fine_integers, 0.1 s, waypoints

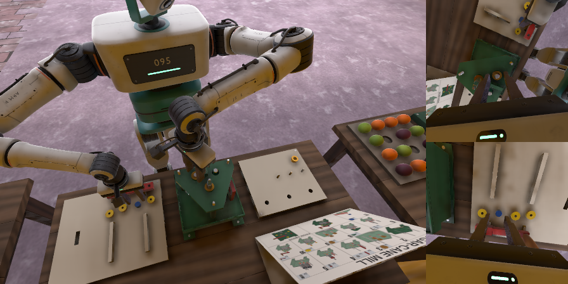R 357 -225 40, 0 0 -100, -10 -100 0, 42. L 417 5 219, 0 0 -100, -91 -42 -1, 40. Base. Camera 688 -46 760, -54 22 -81, 35 94 2
35715,-22462,3962,-31344,1538,-59,4167,41722,479,21850,-26381,16945,-10,3988,0,0,0

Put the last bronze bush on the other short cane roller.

35690,-22485,3969,-31363,1534,89,4167,41710,1875,27664,-26344,16925,-69,3988,-27,0,4
